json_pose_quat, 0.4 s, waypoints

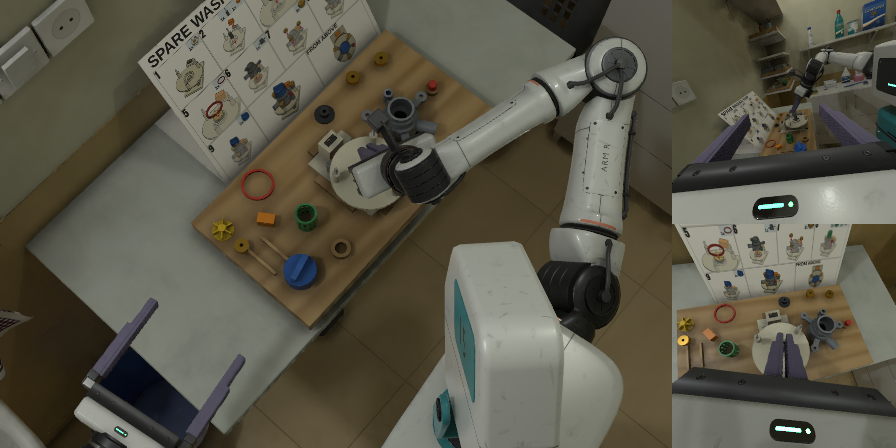R 440 -314 153, 52 -27 -81, -46 -89 0, 5. L 432 108 328, 7 -100 -7, -99 -6 -9, 128. Camera 90 216 1493, 22 -28 -93, -81 -58 -2
{"right": {"position": [0.440, -0.314, 0.153], "rotation": [0.073, 0.925, -0.223, 0.299], "gripper": 0.005}, "left": {"position": [0.432, 0.108, 0.328], "rotation": [0.441, 0.510, -0.524, 0.520], "gripper": 0.128}}

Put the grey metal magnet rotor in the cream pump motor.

{"right": {"position": [0.439, -0.313, 0.147], "gripper": 0.000}, "left": {"rotation": [0.442, 0.510, -0.525, 0.520]}}
